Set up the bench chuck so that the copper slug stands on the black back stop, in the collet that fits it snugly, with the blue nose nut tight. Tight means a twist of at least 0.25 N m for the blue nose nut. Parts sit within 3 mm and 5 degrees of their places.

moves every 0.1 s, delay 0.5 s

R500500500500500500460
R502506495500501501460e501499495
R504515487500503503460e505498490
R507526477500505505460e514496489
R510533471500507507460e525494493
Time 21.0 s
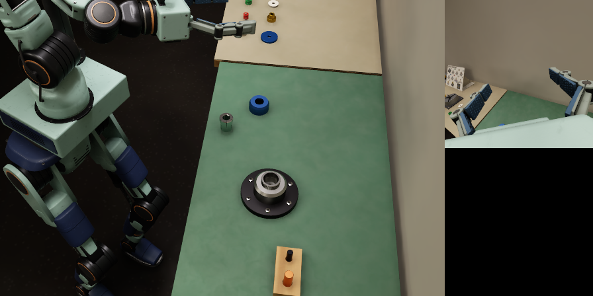C551 R513664471594515531534483407138e379619493

R511538467500509508460
R511540465500509509461
R511540464501509509500
R511539464501509508500
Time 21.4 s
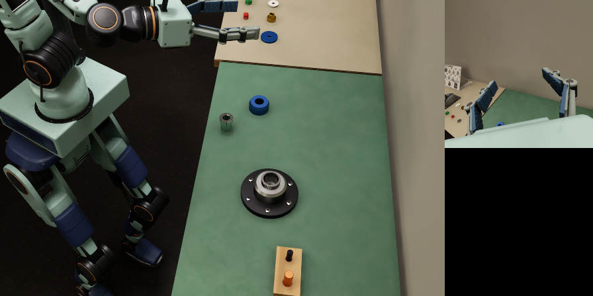C551 R515671466594519527530484406099e382619490

R511539465501509508500
R511539466501510509500
R510539466501510509500
R510539466501510508500
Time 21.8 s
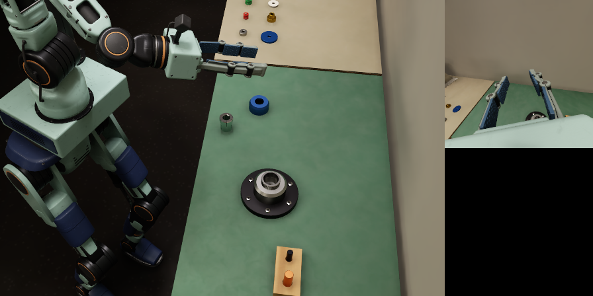C551 R520688451594531516520489403046e397616485

R511538465502510508500
R511539465502510508500
R510538466502509508500
R510538466502509508500
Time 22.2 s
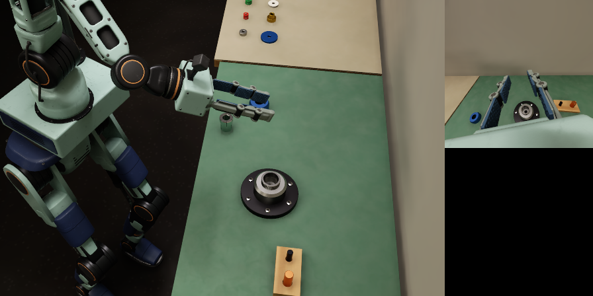C551 R524705436590543504508492401046e412617477

R510539466502510507500
R510540467502510507500
R509540468503509507500
R509541469503509506500
